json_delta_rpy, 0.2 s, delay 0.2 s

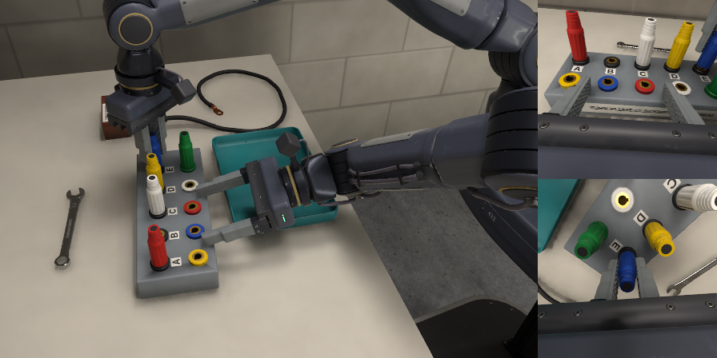R 645 -364 84, 0 0 -100, 82 57 0, 21. L 598 -226 54, 94 -21 -27, -21 -98 0, 90. Camera 731 289 585, -31 -69 -66, -92 39 2

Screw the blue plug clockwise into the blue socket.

{"right": {"grip": 0.00}}
